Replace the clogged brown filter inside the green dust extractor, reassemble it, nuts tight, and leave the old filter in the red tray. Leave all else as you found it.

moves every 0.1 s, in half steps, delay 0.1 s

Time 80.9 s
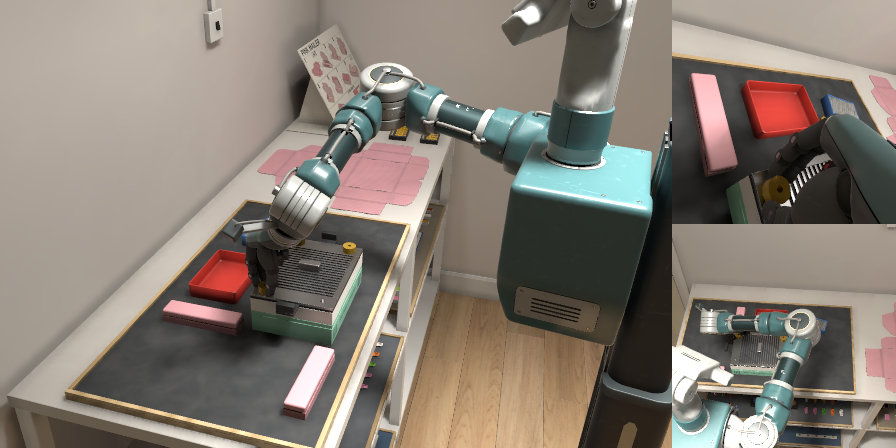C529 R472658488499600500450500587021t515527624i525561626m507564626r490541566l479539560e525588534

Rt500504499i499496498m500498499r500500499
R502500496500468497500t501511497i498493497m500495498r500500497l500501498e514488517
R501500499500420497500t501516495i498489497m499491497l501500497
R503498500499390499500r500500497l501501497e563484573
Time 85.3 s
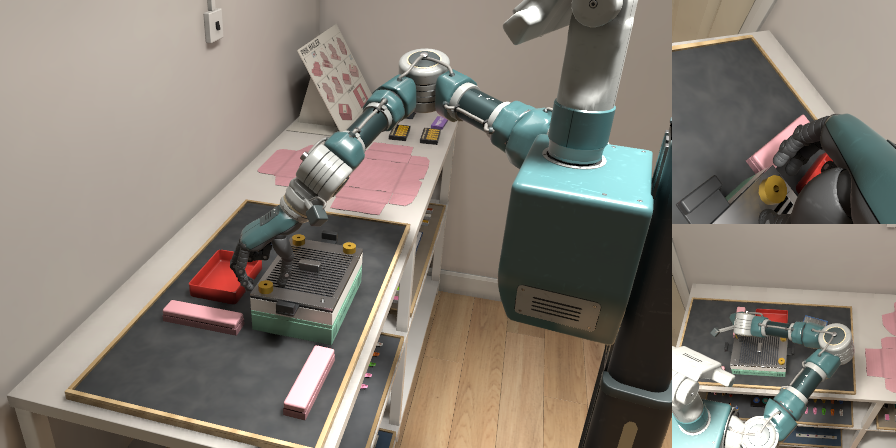C529 R472657488501600500400501509039t515520624i524574625m506574625r490540566l478539560e542588553

R503502494500618500500m500495500e427510431
R502506496503620500500t500504500i500495500m500495500
R501506499503608500500t500503500i500495500m500495500e436516423
R503504497501566499500t500503500i500495500m500495500
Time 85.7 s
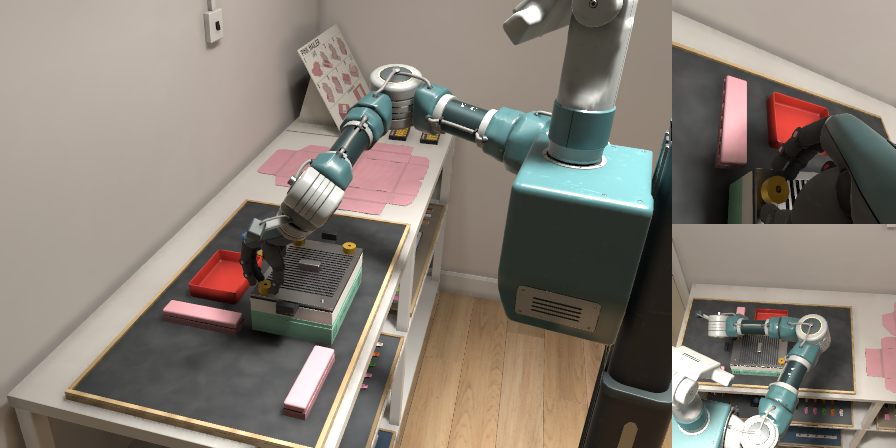C529 R472658487500600499441500581027t515525624i524568625m506567625r490540566l478539560e527591538

Rt500504500i500495500m500495500
Rt500504500i500495500m500499500
R503500497501500499500t500504500i500495500
Rt500501500i500499500m500498499
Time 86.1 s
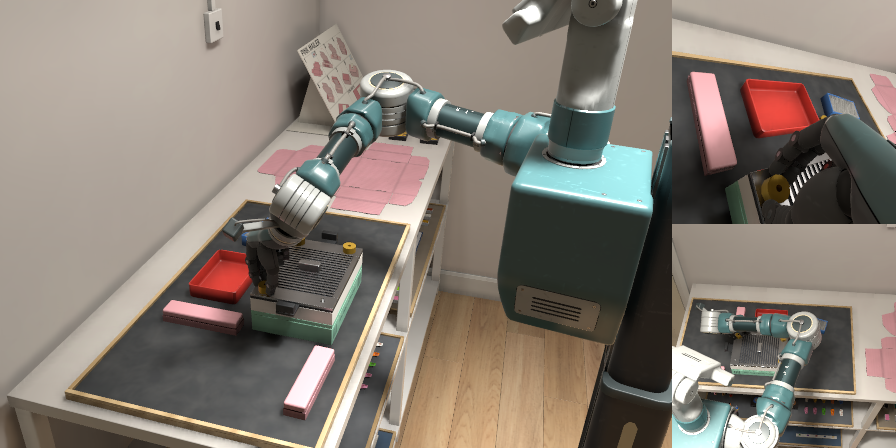C529 R472658488500600500450500586021t515528624i524563626m506564626r490540566l478539560e526591535

R500500497501488499500t500507498i499497498m500495498r500500499l501500499
R501498499500446500500t501512497i498494498m500493498r500500497l501500497
R501498499500404500500e553484565
R501496499500384500500r500500497l501500497
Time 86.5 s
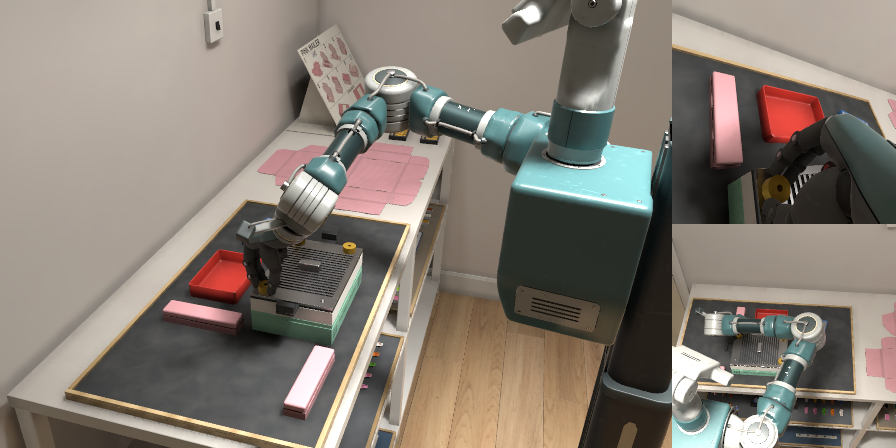C529 R472658488501600500428500570019t516529624i524563625m506563625r490540564l479539558e528591539

R500496497500382500500t500513496i499493498m499493498r500500497l501500497e574490573
R499496499499394501500t500514495i499492497m499492497
R497496497499406499500t499516495i499491497r500500497l500500498e550486538
R497498497499414499500r500501497l500500498e535476522
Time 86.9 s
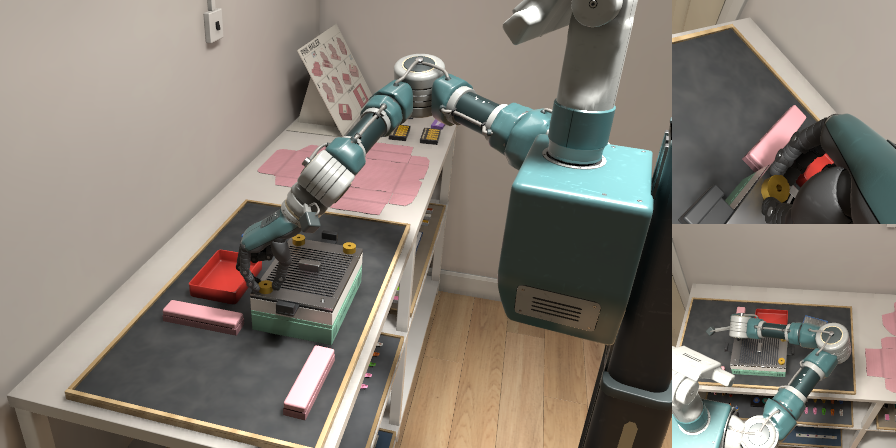C529 R472658488501600501401501487018t516529624i524562625m506562625r490540561l479539555e544587555

R499496496499424501500l500500498
R500496497499434501500r500501497l500501498
R499496496497436500500
R500496494497436500500e497526503
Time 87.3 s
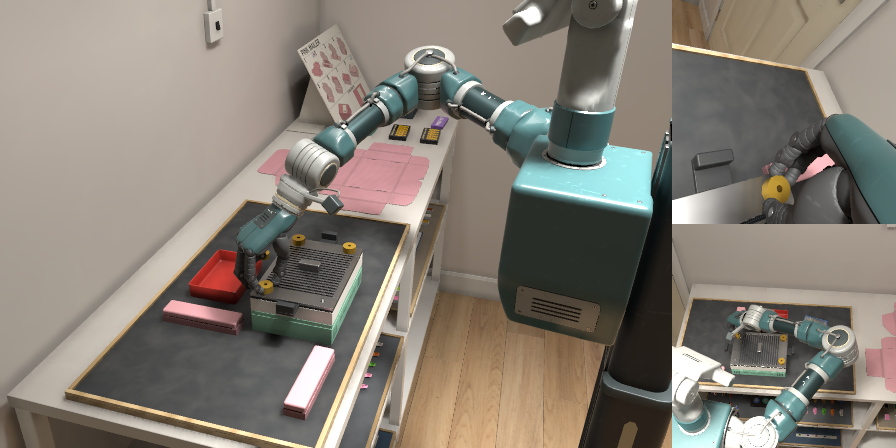C529 R472658487501600501418501443018t515529624i524562625m506562625r490541558l479540552e547585556

R502496496499436501500i499493498r500501499l500501499
R503496494500434500500
R503496494500432500500
R502498496500418500500r499501499l500501500e463548475
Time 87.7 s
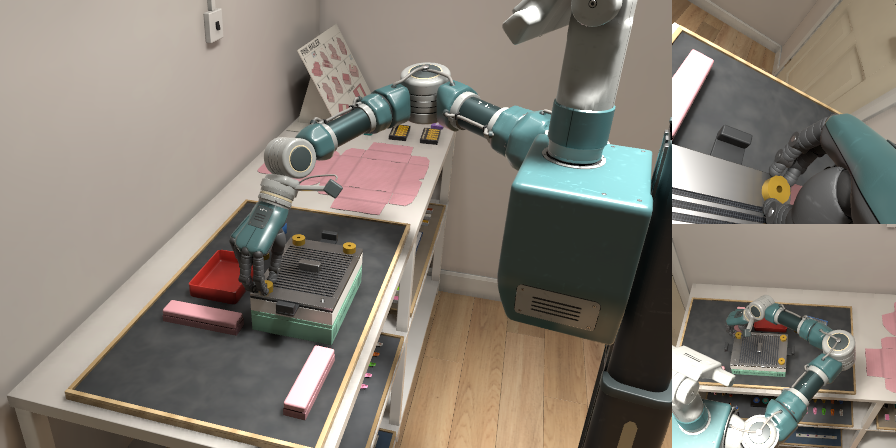C529 R472657487501600500454501411018t515529624i524561625m506562625r490542556l478541551e546593557

R503498497500402500500
R503498497500392500500e431526439
R503498497499384499500
R503498497501380499500e422506409
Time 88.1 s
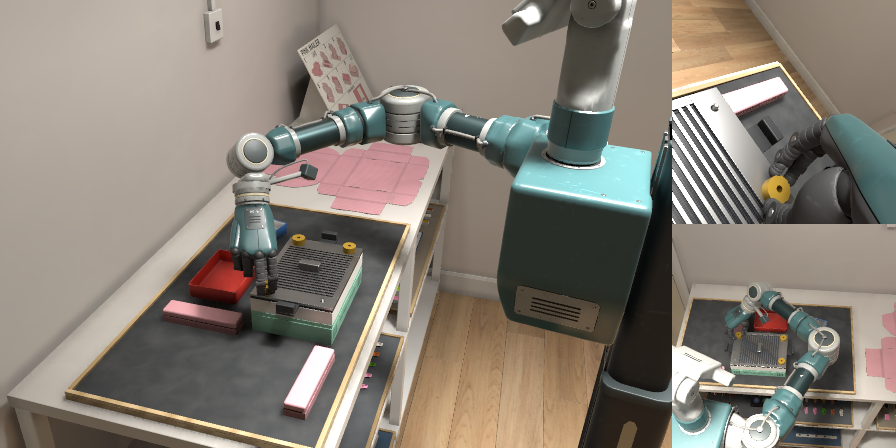C529 R472658487500600500536500407018t515529624i524562625m506562625r489542556l478542551e532602544

R501500499501380499500
R501500499501406499500
R501500499501444499500t500515496m500494498r500501500e470494451
R503498497503482500500t499507498i499497499m500497499
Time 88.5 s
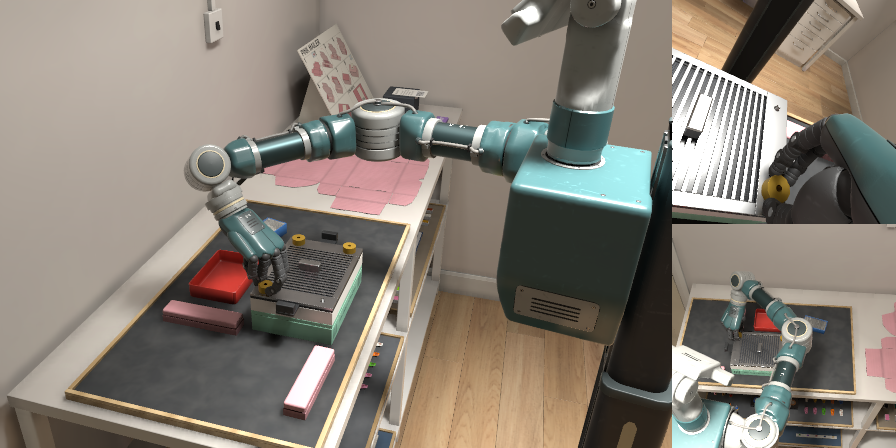C529 R472658488500600499586499449018t516529624i524562625m506562625r489543556l478542551e521602529

R503496497503512500500t499500500i500501500m500501500r500499500
R503496497503552500500t500499500r500499500
R502494496503592500500t500499500i500502500m500502500e543504566
R503494497503614500500t500499500i500502500m500503500
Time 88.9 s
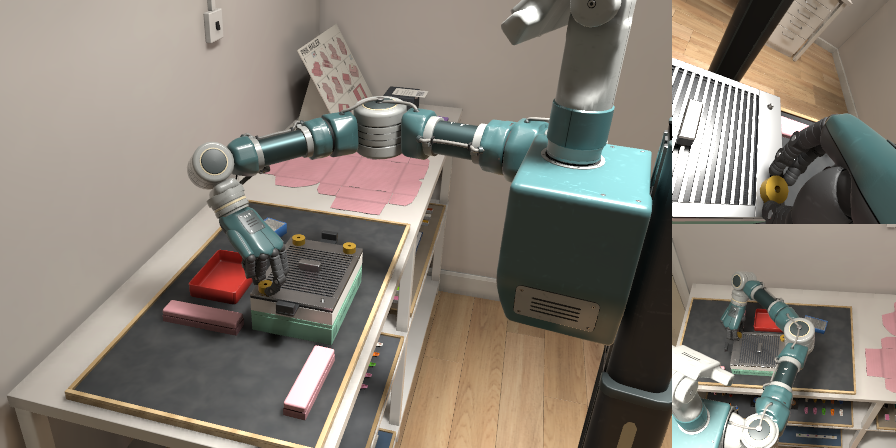C529 R472657487500600500563500422022t515526625i524563625m506563625r490542556l478542551e526602537

R503496500501620501500t501497500i500504500m500504500e571490587
R503500497501618501500t501491500i500510500m500510500r500499502l501498502
R500498494500616500500t500492500r500499506l500499503e570462563
R499496496499602501500t500496500r500500505l501498505e553442541
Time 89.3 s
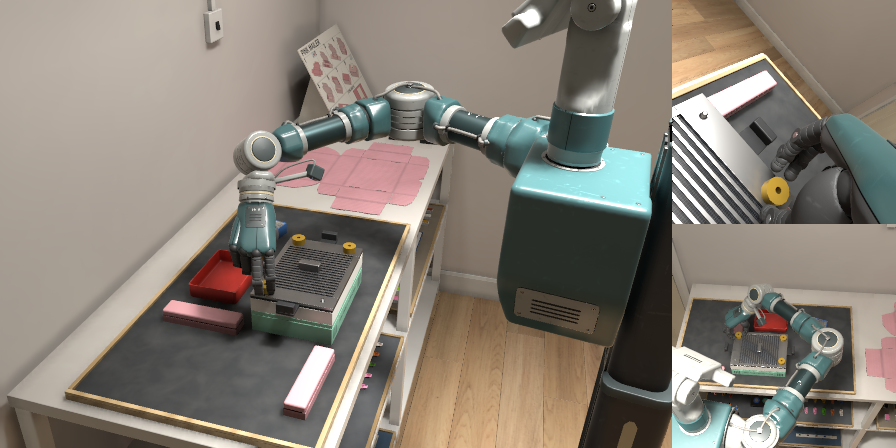C529 R472656487501600501480501402038t515519625i524572625m506572625r490541559l478540553e542597553

R500498497500582503500r500499503
R499500499501572501500t500501500r500500502l500500502
R499500499501566501500m501500500r500500502l500500502
R500500500500562500500r500500502
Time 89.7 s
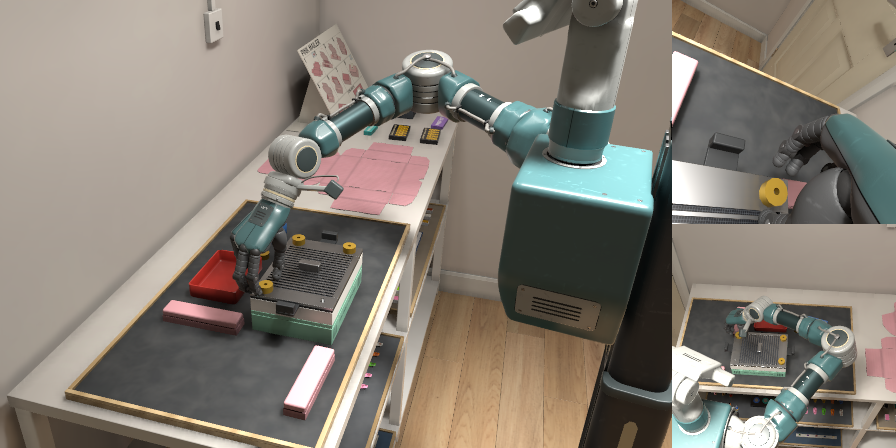C529 R472656487500600500430501428040t515519624i524574625m506574625r490541563l478540557e547584556

R501500499500560500500r500500502e499462490
R501500499500560500500r500500502l500500502e499500499
R500500500501562501500r500500502e496542507
R500500500501576501500l501500501e487576507
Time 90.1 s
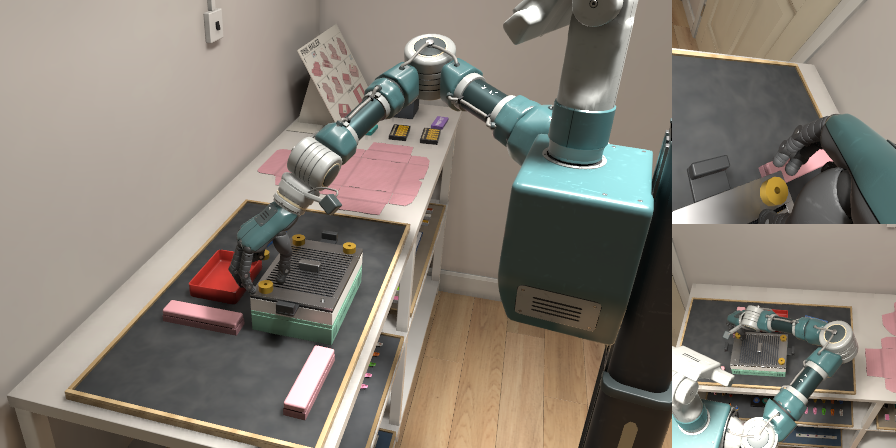C529 R472657487501600500406501466040t515519624i524574625m507574625r490541565l478539559e546583555

R501498499501594501500t500501500m500499500r500499501e468568486
R502500496501606501500t500506500i500495500m500495500
R502502496501614501500m500495500
R502504496501620501500t500505500i500495500m500494500e423512424
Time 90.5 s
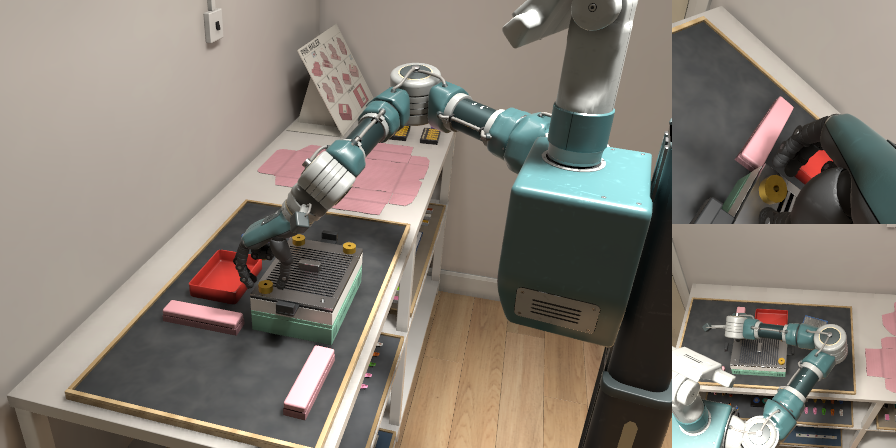C529 R473657488500600500408501540032t515523625i524570625m507570626r490540566l479540559e536593548

R500506497501620499500t500504500i500495500m500494500
R502504496501588499500t500504500i500495500m500494500e447504432
R503502497501540499500t500504500i500495500m500494500
Rt500505500i500495500m500499500
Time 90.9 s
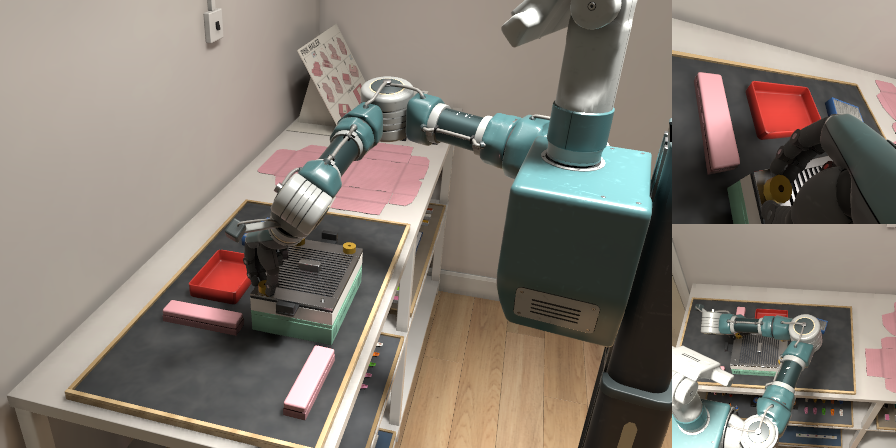C529 R472658487500600500449500586023t515527625i524565625m507565626r490540566l479540559e526594537

Rt499500500i500495500
Rt499502500i500499500m499497499
R501500499501470499500t500508498i499497499m499493498r500500499
R503500497501422499500t500514496i499495498m499492497r500500497l500500497e540486551
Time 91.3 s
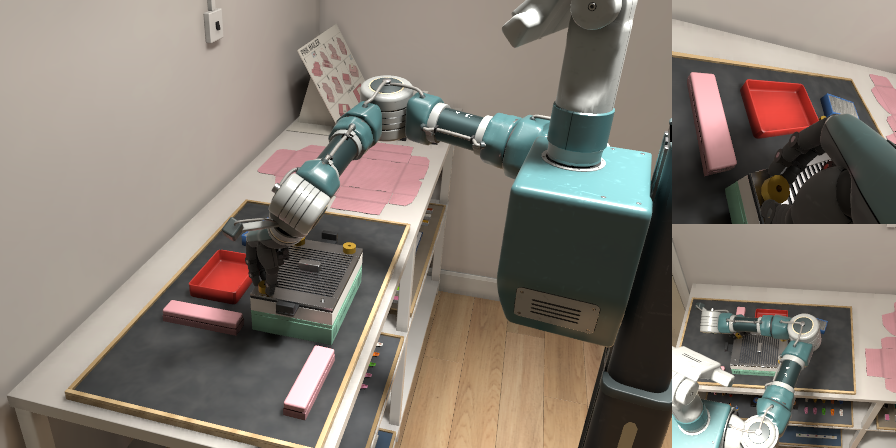C529 R472658487500600500447500585021t516528625i524563626m506564626r490540566l479540559e526594536

R504498499500390500500i499494498
R501498499499382499500t500514496i499493498m500493497r500500497e577488581
R500498500500388500500t500515495i498492497m500492497r500500497l501501498
R499496499499398501500t499517495i498491497m500491497l501501498e561492550
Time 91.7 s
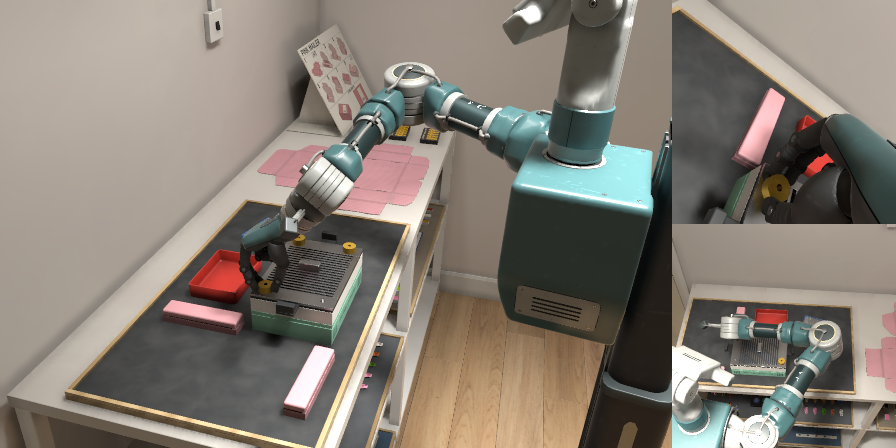C529 R473658488501600501401501513018t517530624i524563625m506563625r490540562l479540556e541591552

R497496497497406500500r500500497l501501498e544480532
R497496497499418499500r500500497l500500498
R500496497499428501500l500500498
R500496497499432501500r500501497l500500498
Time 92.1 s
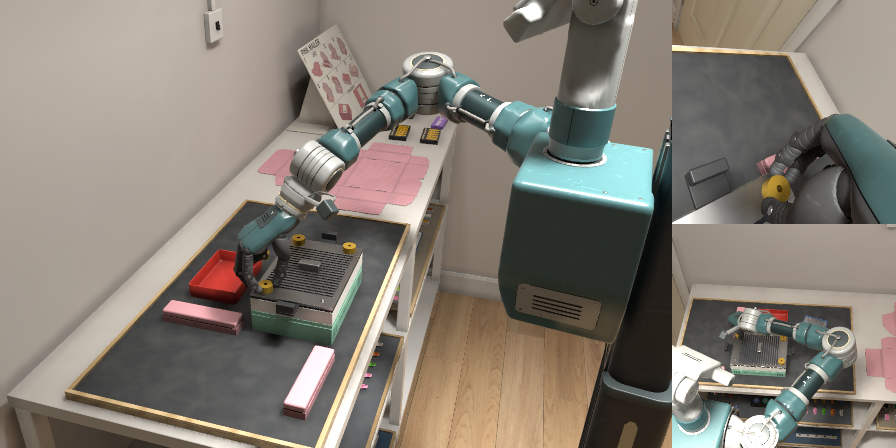C529 R472657487501600501412501452018t517529625i524562625m506562626r490540559l479541553e547588557

R499496496497434500500
R502496496497432500500e492528497
R502496496499430501500t499517494r500501499l500501499
R503496494500426500500
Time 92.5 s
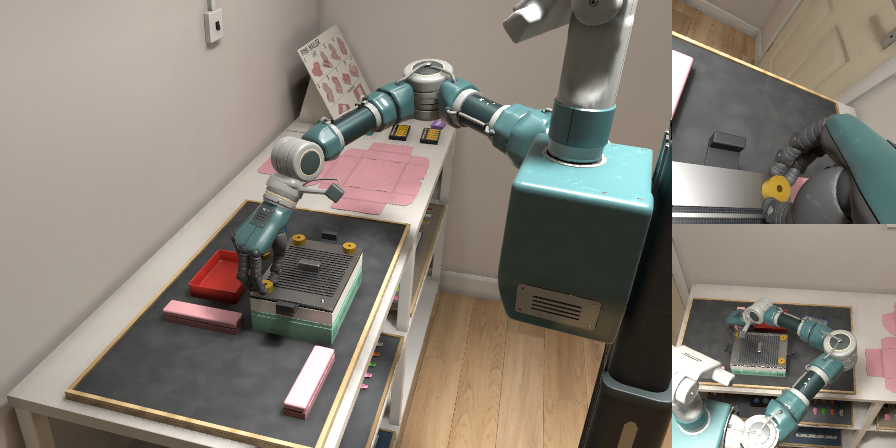C529 R472657487500600501447501415018t516529625i524562625m506562626r490541557l479541552e546594557

R503498497499414499500e461546473
R503498497499402499500i499493498r499501499
R503498497500392500500e435530440
R503498497500386500500
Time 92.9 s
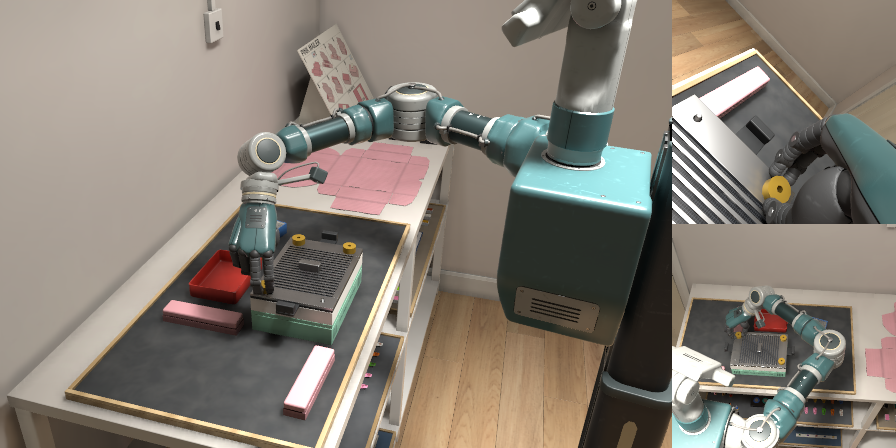C529 R473657488501600500504500400018t515529624i524562625m506563626r490542556l478542551e540601552

R503500497500382500500e425506412
R501500499500380500500
R501500499501406499500e448492422
R501500499501444499500t499516496m500493497r500501500
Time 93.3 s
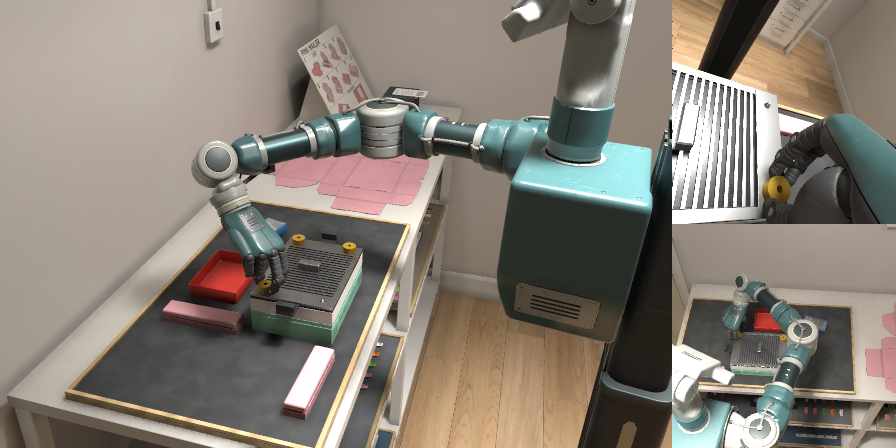C529 R472658488500600499578499438018t516529624i524561625m506562626r490542556l478542551e525603535

R501498499503482500500t499507498i499497499m500497499
R503496497503512500500t499500500i500501500m500501500r500499500
R503496497504552502500t500499500m500501500r500499500
R502496496504592502500t500499500i500502500m500502500e545498568
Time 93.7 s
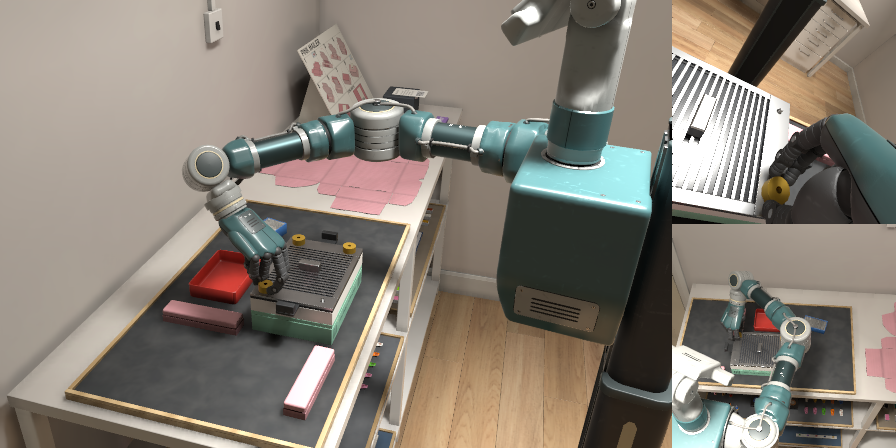C529 R473657487501600500582499442021t515527625i524562625m506563626r490542556l478542551e522602530

R501494499501614501500t501499500i500503500m500503500
R501496499501620501500t501498499i500504500m500505500
R502498496500618500500t501492499i500510500m500510499r500499504l500499501e576486577
R500498494500614503500t500494500i500509500m500509500l501498505
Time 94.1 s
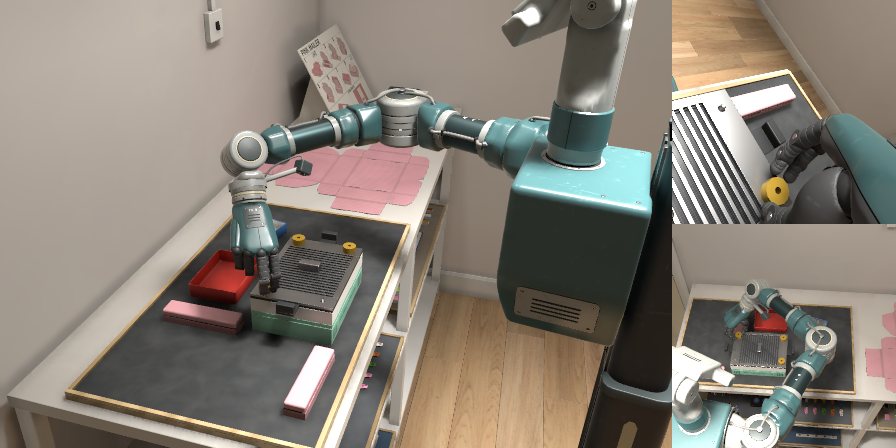C529 R473656487501600501502501400030t516523624i524568625m506569626r490541557l478541551e538601550

R499498496500602503500r500499507l500499504e555444544
R499500496499584501500l500499503
R497498500500572503500r500500504l500500502
R499500499501568501500
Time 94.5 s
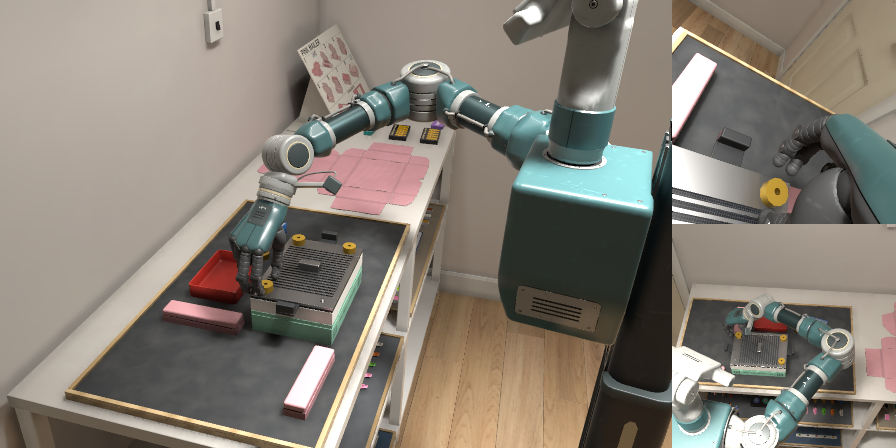C529 R472656487500600500440501420040t515519624i524574625m506575626r490540564l478540556e547589557

R500500500500566500500r500500502l500500502
R501500499500562500500e500470494
R501500499500562500500l500500502e499510501
R500500497501566501500l501500501e494546505
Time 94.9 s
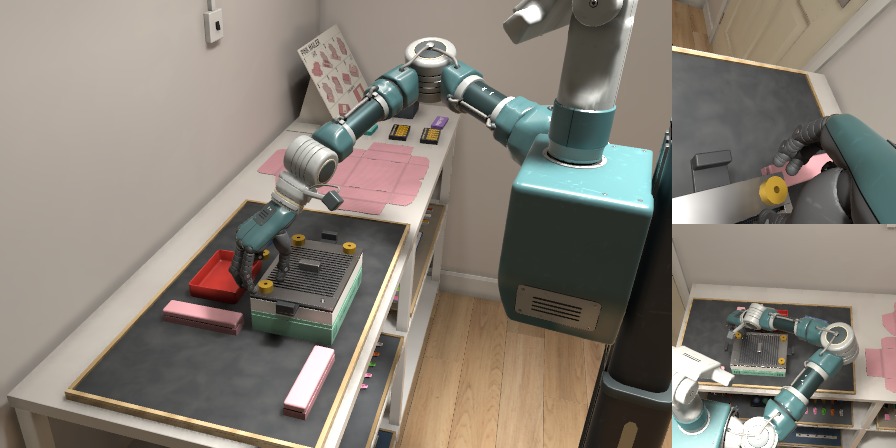C529 R472656487501600500413501451040t515519624i524574625m506575626r490540566l478540558e547581556

R500500500501582501500l501500501e482578498
R500498500501598501500t500502500i500499500m501498499l501499501e465566483
R503500497501608501500t500505500i500495500m501494499
R503502494501616501500
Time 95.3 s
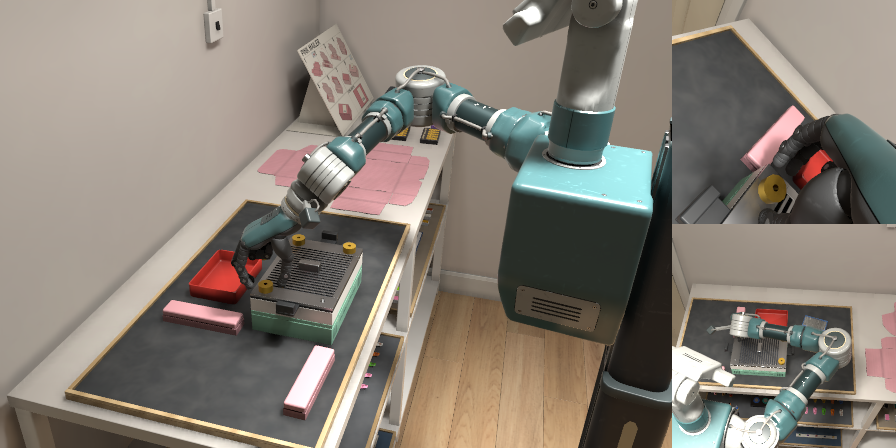C529 R473656488501600500403501524036t515521624i524573625m506572625r490540566l479539559e540595552

R502504496501620501500t500505500i500496500m500495500e423516421
R500506497501616499500t500504500i500496500m500496500e430512420
R502504496501578499500t500504500i500496500m500496500e455502441
R503502497501532499500t499504500i500496500m500496500
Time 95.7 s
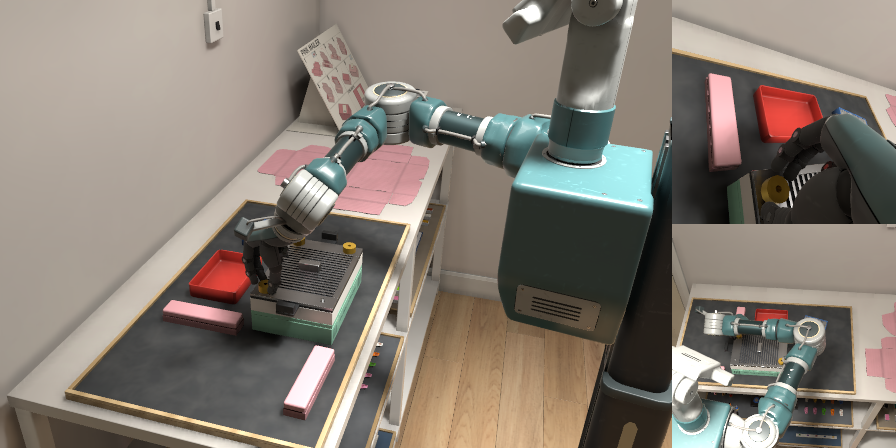C529 R472657487500600499447500585025t516526624i524567625m507566625r490540566l479539560e526597537

R503500500501508499500t499505500i500495500m500496500
Rt500502500m500501500
R503500497501496499500t500500499i500495500
R501498499501460499500t500506498i499498499m500497499
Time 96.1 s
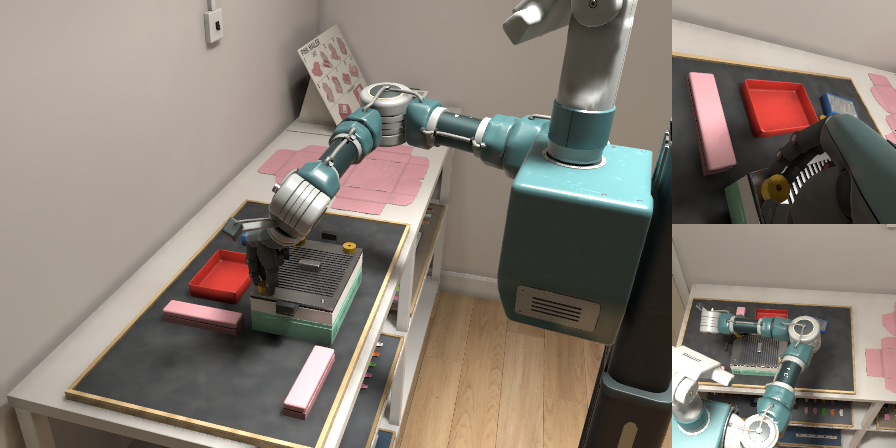C529 R473658488500600500449500586022t516528625i524563626m507566625r490540566l479539560e526597536

R501498499500412500500t500512497i499496498m499494498r500500498l500500498e549478561
R501498499500386500500t500516496i499494498m499492498r500500497l501500497
R501496499500380500500t500517495i499493498
R500496500500388500500t499517495i499492498m500492498r500500497l501501497e572494564
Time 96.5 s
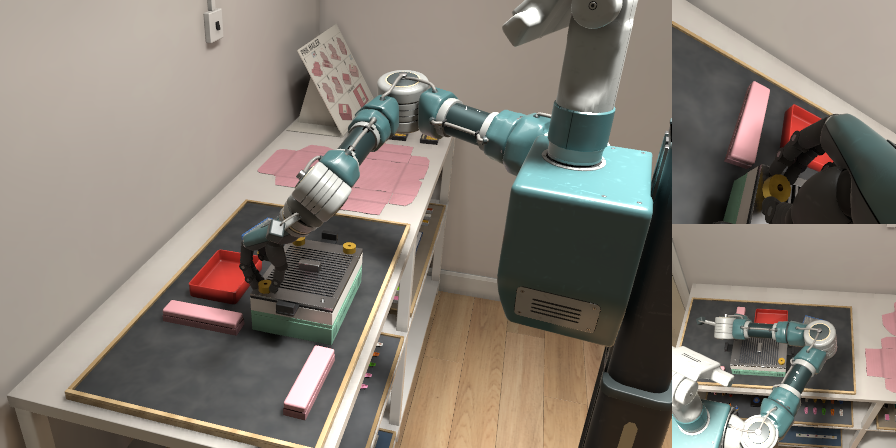C529 R473657487501600501404501528018t517530624i524563625m506564625r490540563l479539557e538594550

R497496500500400500500m500492497r500500497e558482547
R496496498499410499500l500500498e542474529
R497496497497420500500r500500497l500500498e525468515
R499496496499430501500e514458503
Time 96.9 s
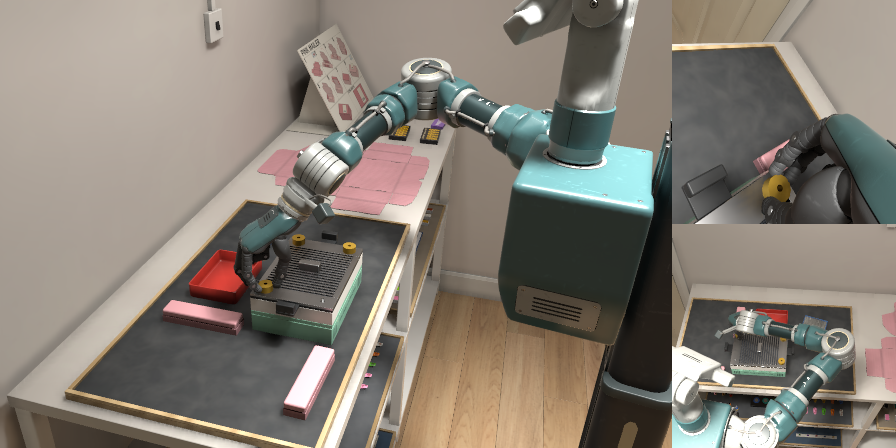C529 R473657487502600501408502461018t517530624i524562625m506563625r490540560l479539554e547589557

R499496496499434501500r500501497l500501498
R499494496499434501500
R500496497497434500500
R502496496497432500500t498517495i499494498m500493497r500501499l500501499
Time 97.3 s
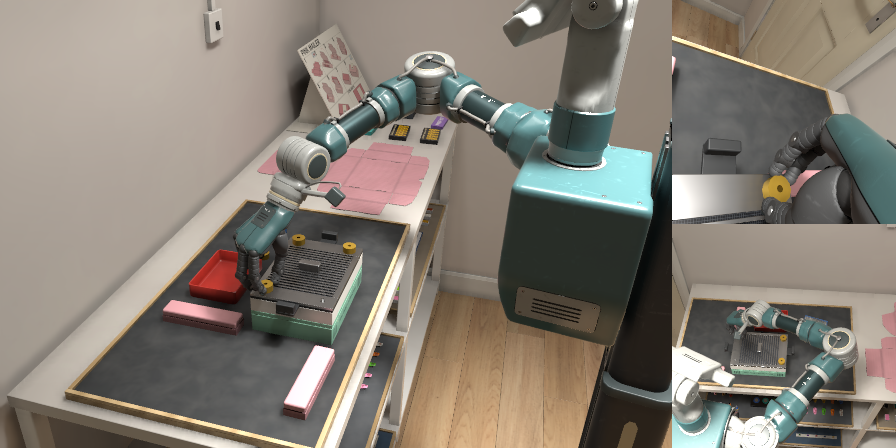C529 R472657488501600501437501423018t517529624i524562625m506563625r490540558l479540552e547590557

R500496494497428500500
R502496496499416499500e463542475
R502498496500402500500r499501499l500501499
R502498496500392500500
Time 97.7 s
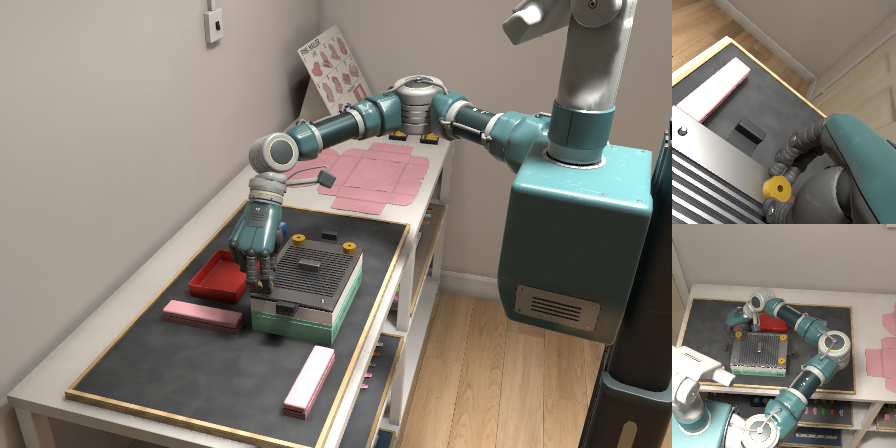C529 R473657488500600501494501400018t516529624i524562625m506563625r490541557l478542551e540600552

R502498496499384499500e423516421
R502498496499380499500r500502499
R502498496499382499500e431500406
R502500496500408497500
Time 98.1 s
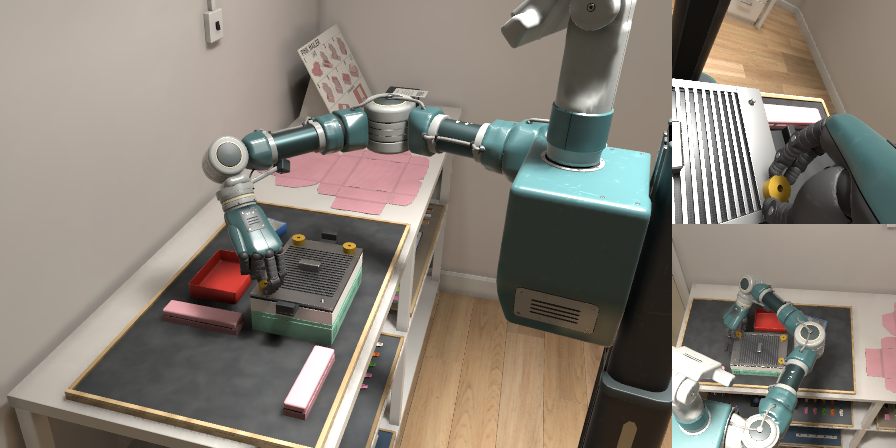C529 R472657488499600500565500424018t515529624i524562625m506563625r490543556l478542551e528602539

R502500496501444499500t499516495i499495498m500494497
R503498497501480499500t499507498i499497499m500497499
R504496496501512499500t500499500i499500500m500501500
R503494494503552500500t500499500i500501500m500501500e522500535
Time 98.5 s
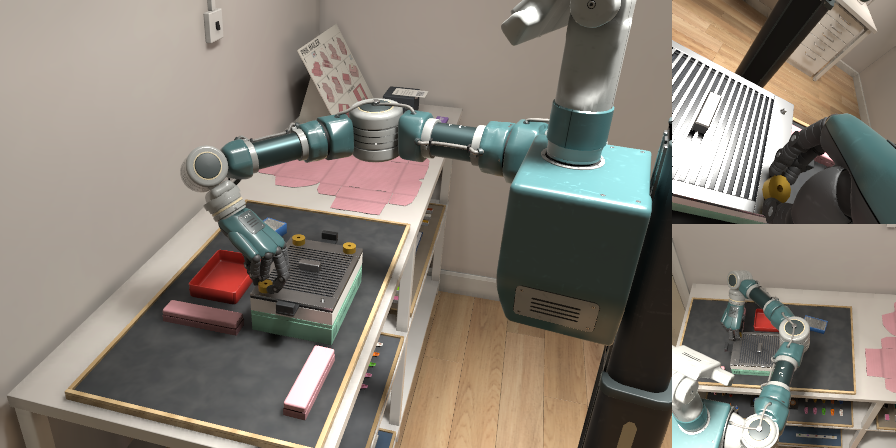C529 R473657488501600500584500446020t515528625i524562625m506563625r490543556l478542551e522602530

R503494494501592501500t500499500i500502500m500502500
R503494497501614501500t500499500i500502500m500503500e561498585
R501498499500620500500t500498499i500504500m500504500
R500498497500618500500t500492499i500510500m500509500r500499502l500498503e576482577
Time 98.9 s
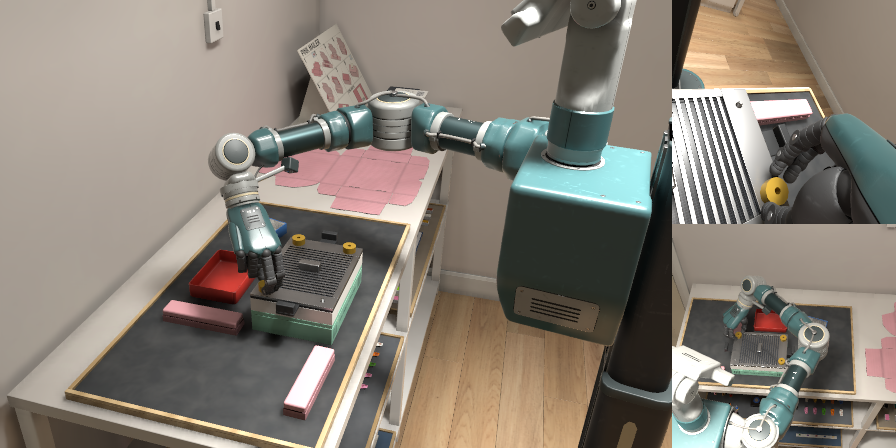C529 R473656487501600501523501403025t515525625i524565625m506567625r490543556l478542551e534601547

R500496494500612503500t500493499r500498506l500499503
R500496494500600503500t500495500r500498504l500499504e554446543
R499500496499584501500t500499500r500498506
R497500500501572501500r500499505l501497504
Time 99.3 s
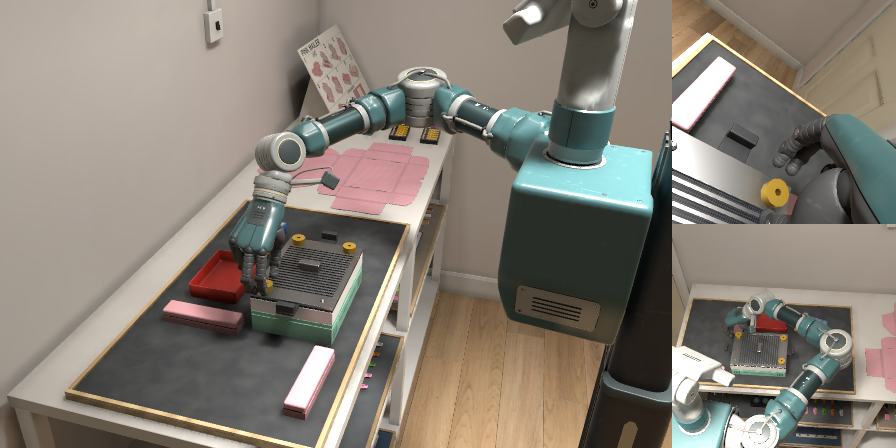C529 R472656487501600500451501413040t515519624i524574625m506574625r490541561l478541555e546591556

R499500499501568501500r500499505l501498503e511436497
R499498499500566500500r500500502l501499503
R501498499500562500500r500500501e500474494
R501500499500562500500e498520504
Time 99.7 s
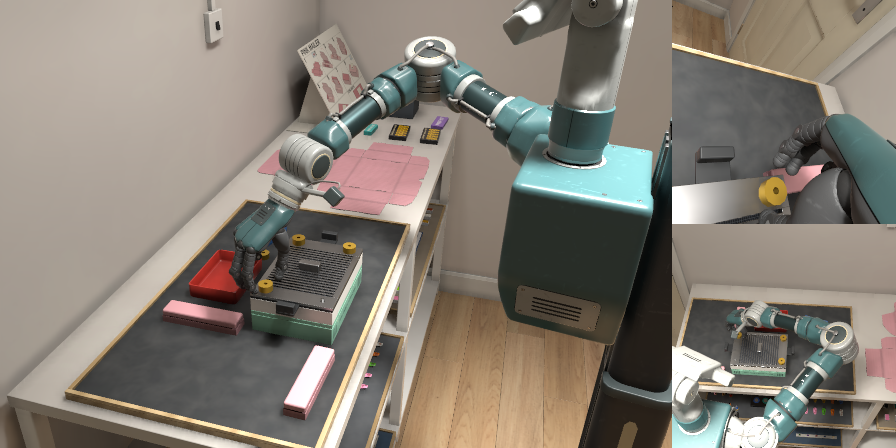C529 R472656487501600501416501446040t515519624i524574625m506574625r490540566l479539558e547580555

R500502500501566501500l500500501e496548507
R500500500501582501500e482574498
R501498499501598501500t500501500i500499500m500499500e462568481
R501500499501610501500t500504500i500496500m500496500
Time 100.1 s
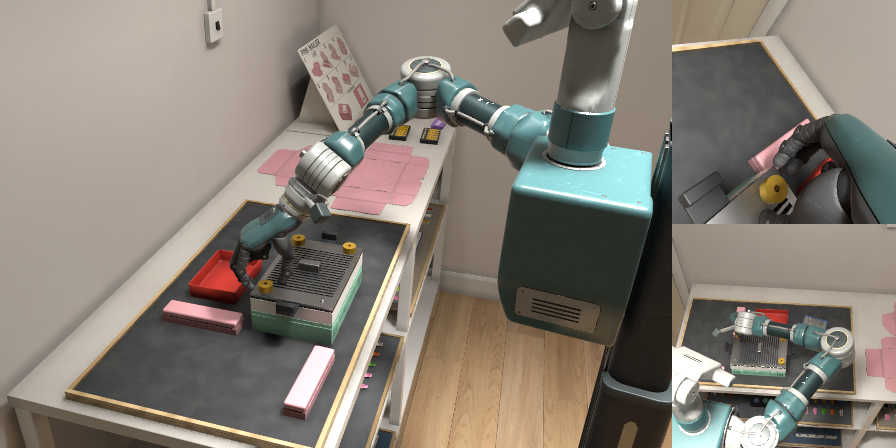C529 R473656488501600500400501503040t515519624i524574625m506574625r490540566l478539559e543593554

R502504496501616501500e427514434
R502504496501618501500t500504500i500496500m500496500
R502504496503616500500t500503500i500496500m500496500e430514420
R503504497501580499500t500503500m500496500e452502438
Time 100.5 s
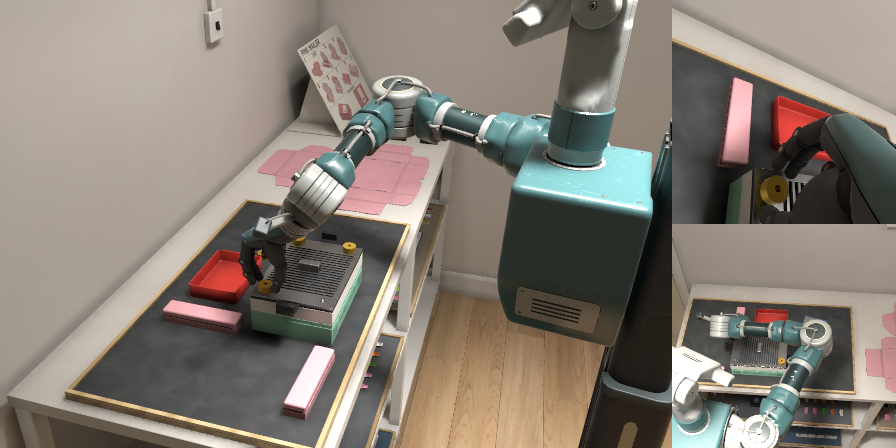C529 R472657488500600499438500578030t515523624i524569625m506569625r490540566l478539559e528596539

R503502497501534499500t500503500i500496500m500496500
Rt500503500i500496500m500496500
R501496499t500503500m500496500
Rt500503500i500496500m500496500
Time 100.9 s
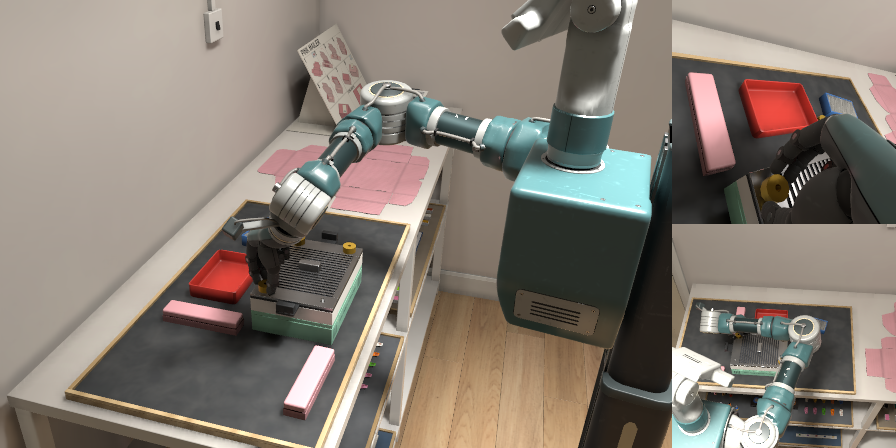C529 R473657488500600500450500587023t515527624i524564625m506564625r490540566l478539559e526596536

R502500496501498499500t500504500i500501500m500496500
R500500497500464500500t500501500i499500500m501500500
R500500497500416500500t500507499i499497499m500497499r500500499l500500499
R501498499500388500500t501511497i499494498m500495497r500500497l501500497e567486577
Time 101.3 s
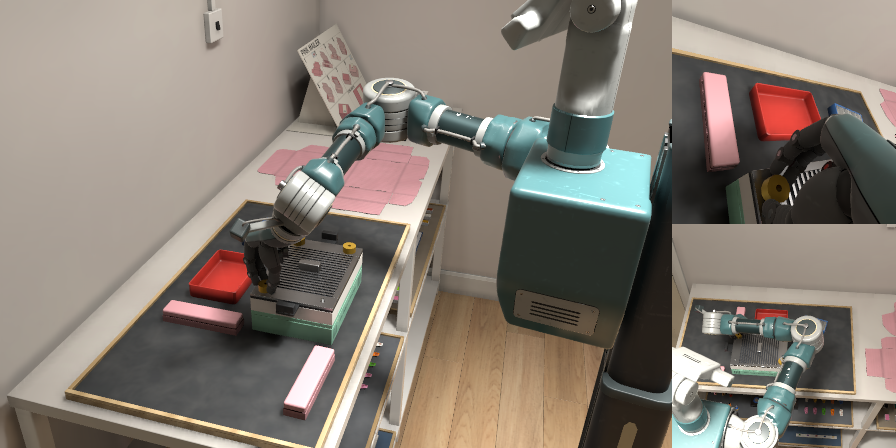C529 R472657488501600500427500568021t516528624i523564625m507563625r490540566l478539559e530595542

R501496499500382500500t500508498i500496499m499495498
R499496499500388500500t500509497i499495499r500500497l501501497e572492564
R497496497500400500500t499510497i499494499m500494498r500500497l501501497e558486547
R497496497497408500500t499513496i499493498m500494497e543484531
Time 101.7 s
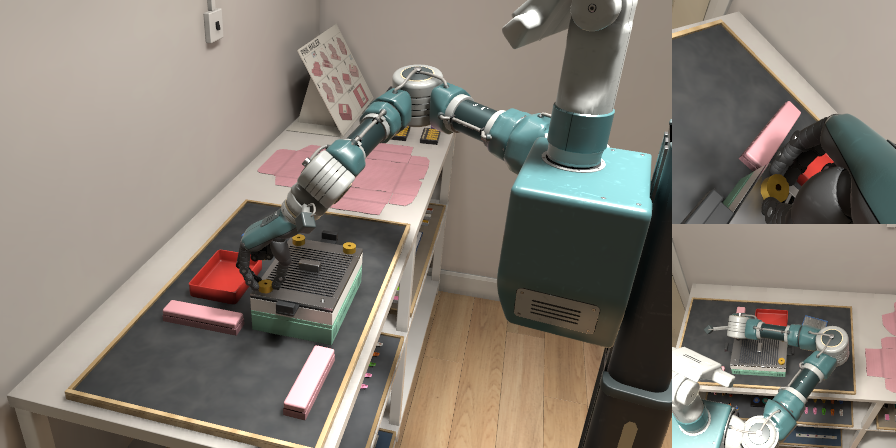C529 R472657488501600501400501492019t516529624i523563625m506562625r490540562l479540555e544592555

R499496496497418500500t499514496i499493498m500493497r500500497l500500498
R499498496497426500500r500501497l500500498
R499498496500430500500t501514496l500500498
R500498494499430501500r500501498l500501498
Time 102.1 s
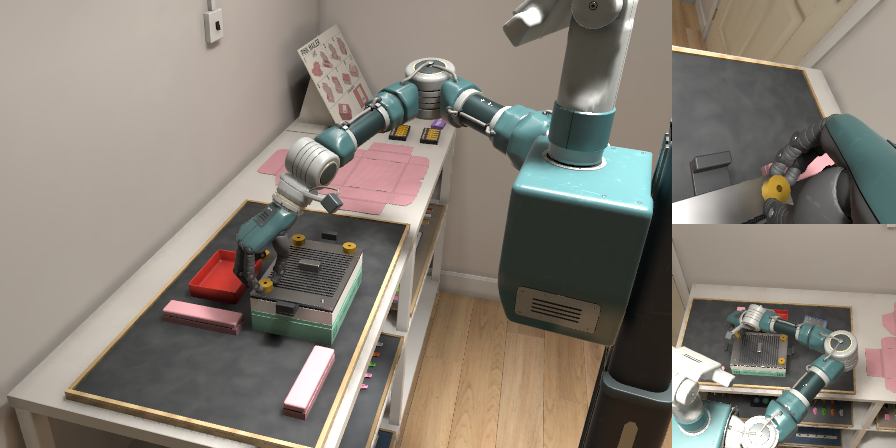C529 R472657487501600501421501439018t515529624i523562625m506562625r490541558l479540553e548591558

R502498496497428500500e494562500
R503498497499426499500r500501498
R504500496500420500500
R504500496500408500500r499501499l500501499
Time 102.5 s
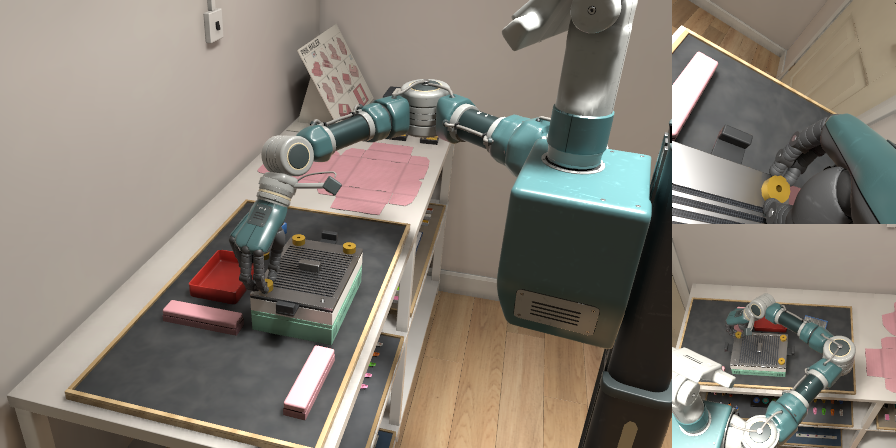C529 R472657487500600500465500406018t515529624i523562625m506562624r490542557l479541551e545603556

R504502499500398500500e441526449
R501502499500390500500
R501500499500392500500
R501500499501420499500e447500438
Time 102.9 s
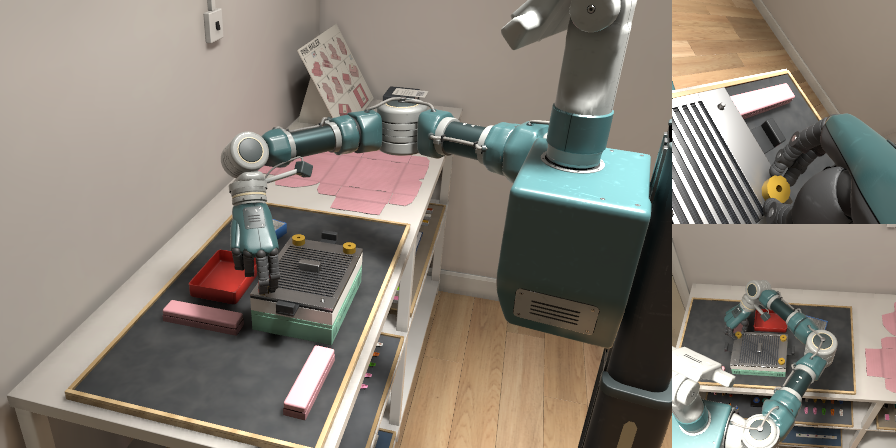C529 R472657487500600500542500409018t515529624i523562625m506562624r490542556l478542551e531607543

R501500499501456499500
R501494499501482499500
R501490499
hold
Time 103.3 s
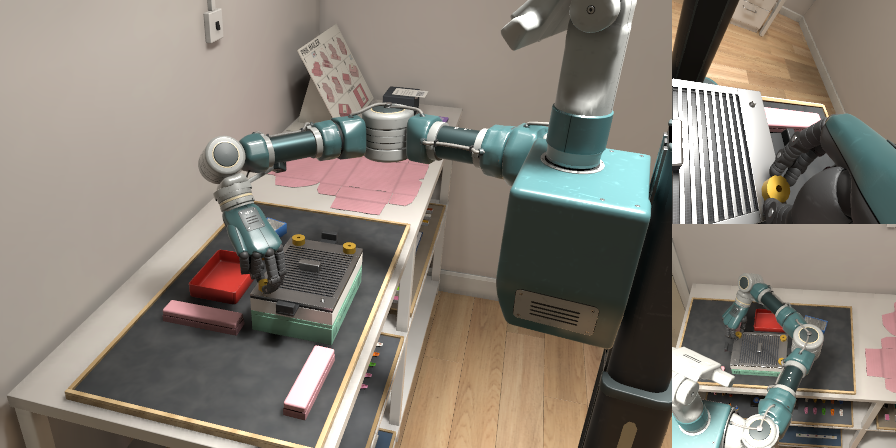C529 R472656487501600500559499419018t515529624i523562625m506562624r490542556l478542551e527606538

R501498499501500501500
hold
hold
R502484496
